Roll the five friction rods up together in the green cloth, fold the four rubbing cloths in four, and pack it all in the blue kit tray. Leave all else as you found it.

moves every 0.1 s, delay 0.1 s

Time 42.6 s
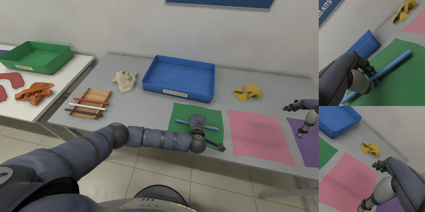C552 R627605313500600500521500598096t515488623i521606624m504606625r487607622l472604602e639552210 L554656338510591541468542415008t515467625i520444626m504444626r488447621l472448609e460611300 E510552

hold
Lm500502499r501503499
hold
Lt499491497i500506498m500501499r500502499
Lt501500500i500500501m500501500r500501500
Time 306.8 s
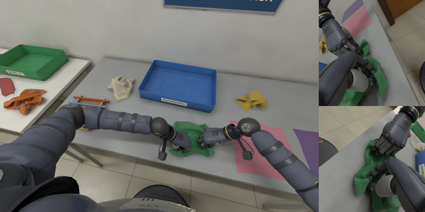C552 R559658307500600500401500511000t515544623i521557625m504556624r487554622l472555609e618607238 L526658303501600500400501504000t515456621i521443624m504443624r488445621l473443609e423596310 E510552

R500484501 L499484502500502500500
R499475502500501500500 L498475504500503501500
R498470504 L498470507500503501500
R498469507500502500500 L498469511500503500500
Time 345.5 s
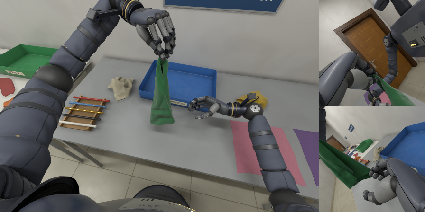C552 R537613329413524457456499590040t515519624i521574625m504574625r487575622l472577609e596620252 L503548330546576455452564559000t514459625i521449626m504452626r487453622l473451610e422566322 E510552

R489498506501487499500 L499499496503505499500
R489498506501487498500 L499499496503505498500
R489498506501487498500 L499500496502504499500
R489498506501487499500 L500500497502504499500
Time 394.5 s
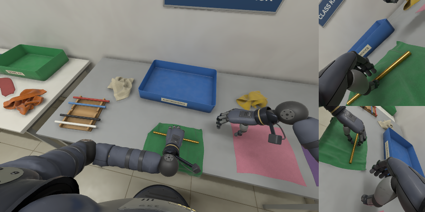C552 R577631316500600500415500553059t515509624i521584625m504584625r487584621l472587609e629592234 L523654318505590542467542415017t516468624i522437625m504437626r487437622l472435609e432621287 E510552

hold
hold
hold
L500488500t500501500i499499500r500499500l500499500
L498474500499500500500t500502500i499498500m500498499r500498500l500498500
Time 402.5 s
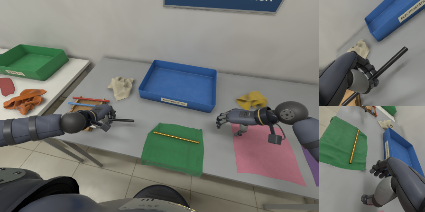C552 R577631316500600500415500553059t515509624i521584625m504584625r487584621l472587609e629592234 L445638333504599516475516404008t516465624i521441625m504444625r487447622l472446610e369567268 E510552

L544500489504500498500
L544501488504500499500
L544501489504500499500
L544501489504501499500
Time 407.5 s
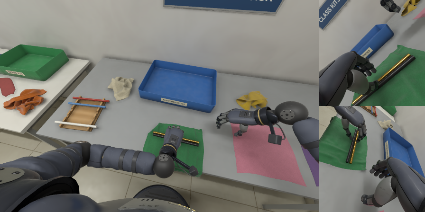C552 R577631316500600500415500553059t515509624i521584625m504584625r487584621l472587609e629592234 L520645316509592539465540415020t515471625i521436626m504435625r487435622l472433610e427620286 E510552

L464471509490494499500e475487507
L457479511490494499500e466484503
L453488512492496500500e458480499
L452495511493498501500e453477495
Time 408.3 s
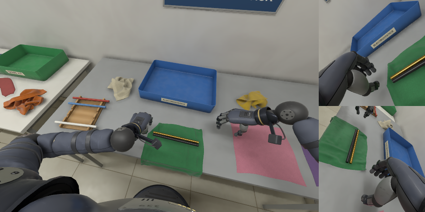C552 R577631316500600500415500553059t515509624i521584625m504584625r487584621l472587609e629592234 L481636323506598520473521406022t515472625i521434626m504434625r487434622l472432610e391599283 E510552

L451500507496500501500
L450500506496500501500
L451500506497499501500
L451500506497499501500
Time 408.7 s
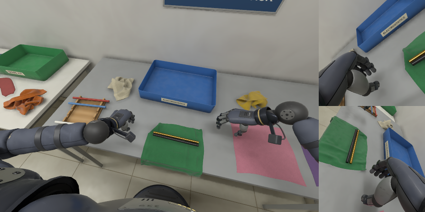C552 R577631316500600500415500553059t515509624i521584625m504584625r487584621l472587609e629592234 L460636326504599515473515405022t515472625i521434626m504434625r487434622l472432610e374578273 E510552

L451500507496500501500
L450500507496500501500
L450500506497500501500
L451500506497500501500
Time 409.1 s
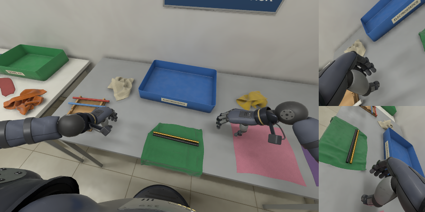C552 R577631316500600500415500553059t515509624i521584625m504584625r487584621l472587609e629592234 L438636328503600510473510404022t515472625i521434626m504434625r487434622l472432610e366557263 E510552

L451500507497499501500
L451500508496499501500
L451500508496500501500
L451500508496500501500
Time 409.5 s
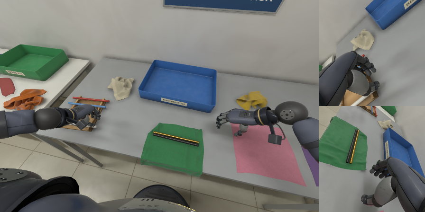C552 R577631316500600500415500553059t515509624i521584625m504584625r487584621l472587609e629592234 L416636331501600504473504404023t515472625i521434626m504434625r487434622l472432610e365542257 E510552

L451501509497500501500
L452504510498500501500e504484505
L456514510e503494510
L460522509e504501519
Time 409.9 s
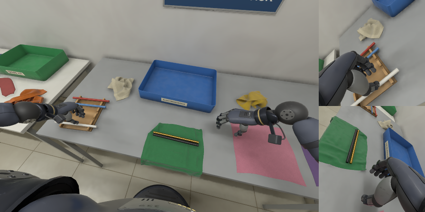C552 R577631316500600500415500553059t515509624i521584625m504584625r487584621l472587609e629592234 L396638335500600501473501404023t515472625i521434626m504434625r487434622l472432610e367535259 E510552

L470521507e505499522
L480515505e506496523
L491508501
hold
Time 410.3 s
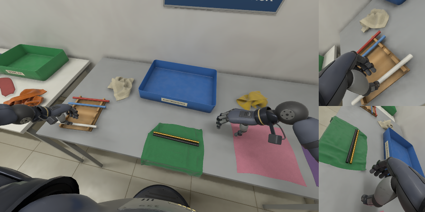C552 R577630316500600500415500553059t515509624i521584625m504584625r487584621l472587609e629592233 L387645337500600501473501404023t515472625i521434626m504434625r487434622l472432610e369534266 E510552

hold
hold
L500501500
hold
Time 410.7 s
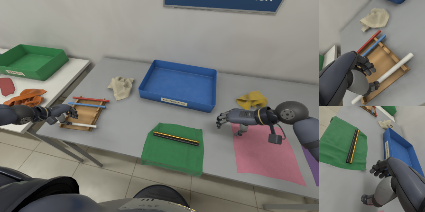C552 R577630316500600500415500553059t515509624i521584625m504584625r487584621l472587609e629592234 L387645337500600501473501404023t515472625i521434626m504434625r487434622l472432610e369535266 E510552

L500503500
L500507499
L500512499499501500500
L500517500
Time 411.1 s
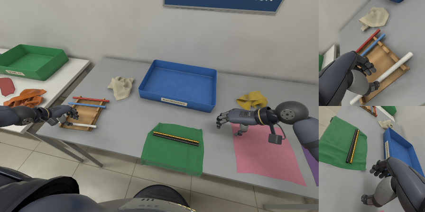C552 R577630316500600500415500553059t515509624i521584625m504584625r487584621l472587609e629592234 L387648337500600500473500404023t515472625i521434626m504434625r487434622l472432610e368537267 E510552

L500517500r500501500
L500512500
L500506499
hold
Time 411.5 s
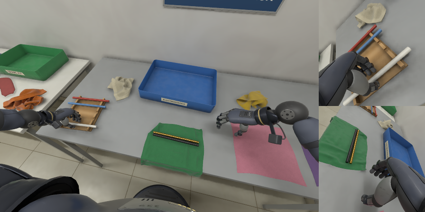C552 R577630316500600500415500553059t515509624i521584625m504584625r487584621l472587609e629592234 L387653337500600500473500404022t515472625i521434626m504434625r487434622l472432610e368543266 E510552

L500500501
hold
hold
hold
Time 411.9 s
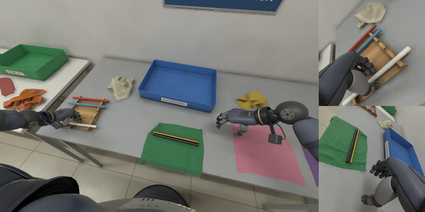C552 R577630316500600500415500553059t515509624i521584625m504584625r487584621l472587609e629592234 L387654337500600500473500404022t515472625i521434626m504434625r487434622l472432610e367543266 E510552

Lt500495500i500506500m500505500r500506500l501506500
hold
Lt500495500i500506500m500505500r500506500l500506500
Lt500495500i500506500m500505500r500506500l500506500
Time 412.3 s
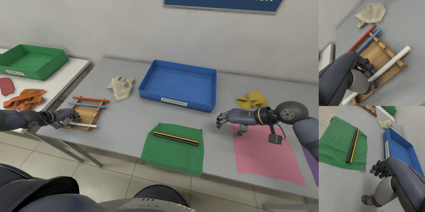C552 R577630316500600500415500553059t515509624i521584625m504584625r487584621l472587609e629592234 L387653337500600500473500404013t515467625i521440626m504439625r487440622l473438610e367543267 E510552

Lt500499500m500505500r500506500l500506500
Lt500500499i499501499m500505500r500506500l500506500
Lt500500499m500505500r500505500l500505500
Lm500506499
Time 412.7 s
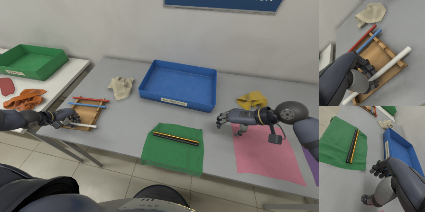C552 R577630316500600500415500553059t515509624i521584625m504584625r487584621l472587609e629592234 L387653337500600500473500404011t515469625i521442625m504445626r487447622l472445610e367543267 E510552

Lt500493498i500504499m500500499l500502499
Lt501486496i500508498m500501498r501502499
Lt502480494i500510497m500503498
Lr501503498
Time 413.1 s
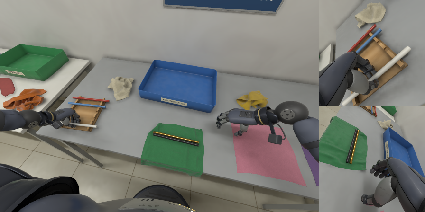C552 R577630316500600500415500553059t515509624i521584625m504584625r487584621l472587609e629592234 L387654337500600500472500404008t516467624i521443625m504445625r488448622l472447609e367543267 E510552

Lt501482494m501504498r500504498
Li499510496
hold
hold
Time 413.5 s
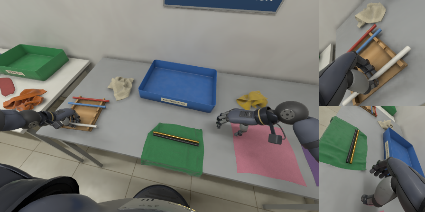C552 R577630316500600500415500553059t515509624i521584625m504584625r487584621l472587609e629592234 L387654337500600500472500404008t516467624i521443625m504445625r487448622l472447609e367543266 E510552

L500488500
L501477500
L505476498500499501500
L511482496
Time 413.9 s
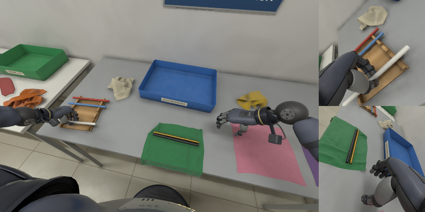C552 R577630316500600500415500553059t515509624i521584625m504584625r487584621l472587609e629592233 L387646336500600500473500404008t516467624i521443625m505445625r487448622l472447609e368537265 E510552

L514484495500499500500
L512484495
L521486494500499500500e498497488
L534489491501498500500e497505488
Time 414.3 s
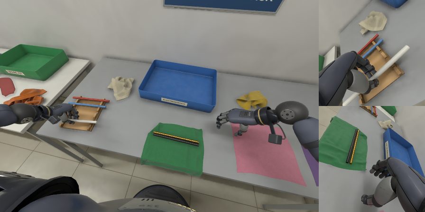C552 R577630316500600500415500553059t515509624i521584625m504584625r487584621l472587609e629592234 L394640334500600500474500403008t516467624i521443625m505445625r487449622l472447609e367536258 E510552

L542492490502499499500e496512489
L545496490504500499500
L545499491505500499500
L544500492505500498500
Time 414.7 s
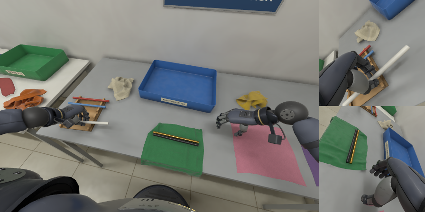C552 R577631316500600500415500553059t515509624i521584625m504584625r487584621l472587609e629592234 L413638330500600505476505403008t516467624i521443625m505445625r487449622l472447609e365543255 E510552

L544501493504500498500
L545501493504501499500
L546500492505501499500
L545500492505500499500
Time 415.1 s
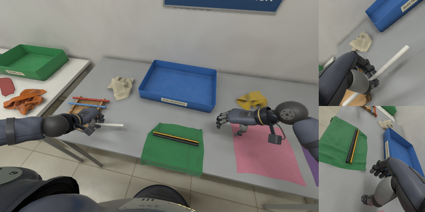C552 R577631316500600500415500553059t515509624i521584625m504584625r487584621l472587609e629592234 L433638327503599512475512404008t516467624i521443625m505445625r487449622l472447609e366553261 E510552

L545501493504500499500
L545501493504500498500
L545501493504500498500
L545501493504501499500t499483494i499511496m500503499
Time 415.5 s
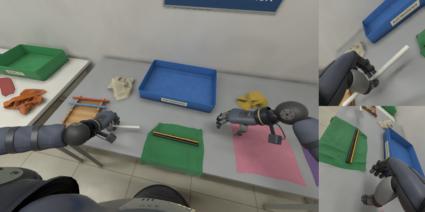C552 R577631316500600500415500553059t515509624i521584625m504584625r487584621l472587609e629592234 L452639325505598518476519405008t516467624i521443625m505445625r487449622l472447609e370570270 E510552

L545501493505501499500
L545501493505500499500e528545522
L545501492504500499500
L545501492504500499500
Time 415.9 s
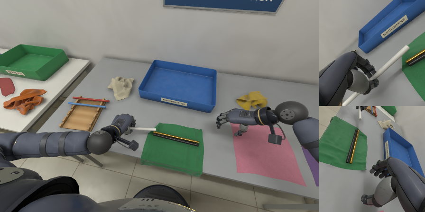C552 R577631316500600500415500553059t515509624i521584625m504584625r487584621l472587609e629592234 L472639322506597525476526407008t515467624i520443625m504445625r487449622l472447609e382590279 E510552

L544502492504501499500
L544502492504501499500
L544501491505500499500e545535511
L544501490505500499500e546531510
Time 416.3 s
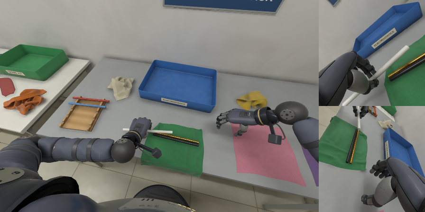C552 R577631316500600500415500553059t515509624i521584625m504584625r487584621l472587609e629592234 L491640319508595531476532409008t515467624i520443625m504445625r487449622l472447609e400607284 E510552

L544503491505501499500e545527506
L544507490504502499500e543523502
L542512489504502498500e540520499
L540516490504502498500e537517496
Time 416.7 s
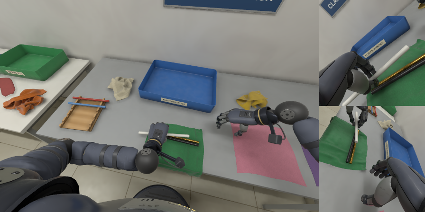C552 R577630316500600500415500553059t515509624i521584625m504584625r487584621l472587609e629592234 L511642315510592537474539411008t515467624i520443625m504445625r487449622l472447609e419618286 E510552

L532515492503502499500e529512496
L522511495502501499500
L511506497501501499500
L504502499
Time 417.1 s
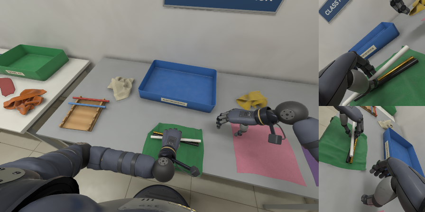C552 R577631316500600500415500553059t515509624i521584625m504584625r487584621l472587609e629592234 L521647313512591540473542413008t515467624i520443625m504445625r487449622l472447609e428622284 E510552

L500500500
hold
hold
L499502500500501501500
L499505500500502501500
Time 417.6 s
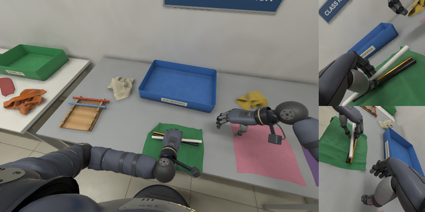C552 R577631316500600500415500553059t515509624i521584625m504584625r487584621l472587609e629592234 L521648313512591540473542413008t515467624i520443625m504445625r487449622l472447609e428622284 E510552

L499507500501503502500
L498509500501505503500
L498511500501505503500
L499511499501505503500
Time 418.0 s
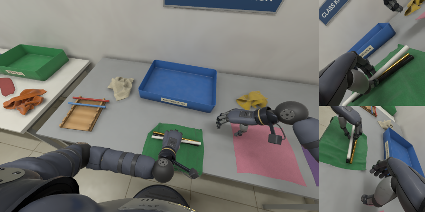C552 R577631316500600500415500553059t515509624i521584625m504584625r487584621l472587609e629592234 L521651313511591541466542416008t515467624i520443625m504445625r487449622l472447609e426621285 E510552

L499509499500504503500
L499506500500503502500
hold
hold
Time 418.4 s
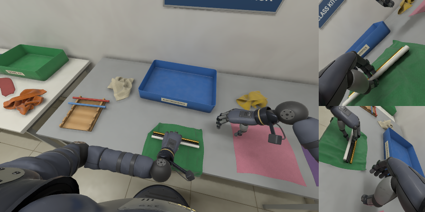C552 R577631316500600500415500553059t515509624i521584625m504584625r487584621l472587609e629592234 L520655313510591541461541418008t515467624i520443625m504445625r487449622l472447609e425620285 E510552

Lt499485495
Lt499493498i500505498m500501499r501502499
Lt500501500i500499500m500499500r500499500
Lt500501500i500498500m500498500r500498500l500498500
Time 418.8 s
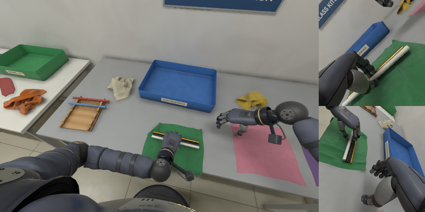C552 R577631316500600500415500553059t515509624i521584625m504584625r487584621l472587609e629592234 L520655313510591541461541418010t515468625i521442625m504445625r487448622l472447609e425620285 E510552

Lt500502500i500497500m500497500r500497500l500496500
Lt500503500i500496500m500496500r500496500l500495500
Li500497500l500497500
Lt500500499m500496500r500492500l500492500
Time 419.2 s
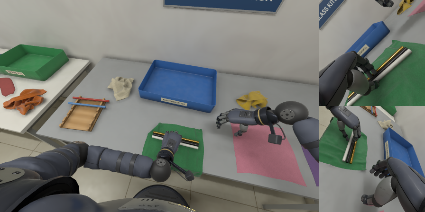C552 R577631316500600500415500553059t515509624i521584625m504584625r487584621l472587609e629592234 L520655313510591541461541418017t515471625i521438625m504440625r487444622l472442609e425620285 E510552

Lt500498500m500497500r500492500
Ll500494500
Lr500498500
hold
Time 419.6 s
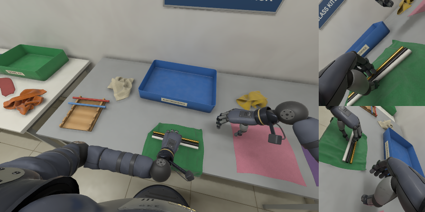C552 R577631316500600500415500553059t515509624i521584625m504584625r487584621l472587609e629592234 L520655313510591541461541418017t515469625i521438625m504437625r487436622l472435609e425620285 E510552

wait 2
L499488500t500501500i500498500m500498500r500499500l500499500e500496506
L498475501t500502500i500497500r500498500l500498500
L489467503496497500500m500498500
L478466506492494500500t500502500l501498500
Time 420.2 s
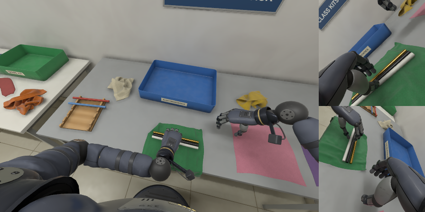C552 R577631316500600500415500553059t515509624i521584625m504584625r487584621l472587609e629592234 L519648313510591540461540417020t515470625i521436625m504436625r487435622l472433609e424619287 E510552

L468470509491493499500m500499500e479487507
L460478510491493499500r500499500e469483505
L455488512492495500500e461480500
L454495513493496501500e456477496
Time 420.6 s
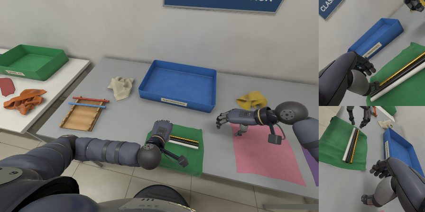C552 R577631316500600500415500553059t515509624i521584625m504584625r487584621l472587609e629592234 L504636316508596528470529409022t515472625i521435625m504435625r487434622l473432609e411612289 E510552

L455498515494497501500e454472494
L456499518496499501500e454467492
L457499521497500501500
L457499524497500501500
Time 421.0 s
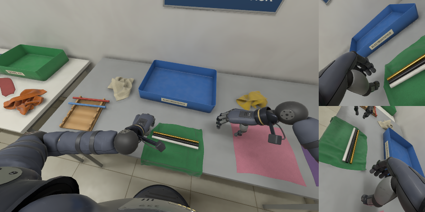C552 R577631316500600500415500553059t515509624i521584625m504584625r487584621l472587609e629592234 L485636323506598521472522406022t515472625i521435625m504435625r487434622l473432609e392598285 E510552

L458500526497499501500
L460500526497499501500
L461500527497500501500
L461500528497500501500
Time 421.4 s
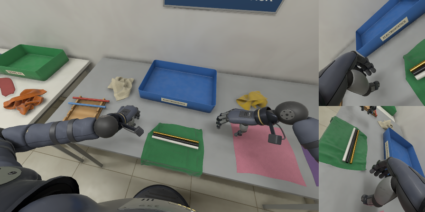C552 R577631316500600500415500553059t515509624i521584625m504584625r487584621l472587609e629592234 L467636334504599516473517405022t515472625i521435625m504435625r487434622l473432609e379583280 E510552

L460499528497500501500
L461500528497500501500
L461500528497500501500
L461500528497499501500
